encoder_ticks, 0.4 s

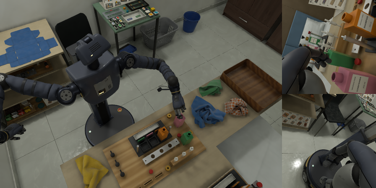R joints 59 141 -76 109 120 -113 -166, 30 -559 1020, 1 0 -100, -71 70 0, 20, tips 14 29 124, 23 65 125, 6 64 125, -10 40 66, -21 39 60. L joints 20 56 -7 121 57 -63 -21, 542 301 965, 48 16 -87, -65 73 -22, 72, tips 15 -3 125, 24 -91 125, 6 -90 125, -10 -41 66, -22 -39 60. Torso joints 648. Base. Camera 787 -288 2056, -41 37 -83, 66 75 1
2719,3652,1189,3288,3410,765,162,20,14,29,124,23,65,125,6,64,125,-10,40,66,-21,39,60,2270,2683,1963,3430,2693,1330,1810,72,15,-3,125,24,-91,125,6,-90,125,-10,-41,66,-22,-39,60,648,0,0,2048

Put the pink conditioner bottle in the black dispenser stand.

2719,3652,1189,3288,3411,765,162,20,14,29,124,23,65,125,6,64,125,-10,40,66,-21,39,60,2442,2599,1881,3355,2624,1107,2081,72,15,-4,125,24,-91,125,6,-90,125,-10,-41,67,-21,-39,60,648,0,0,2048
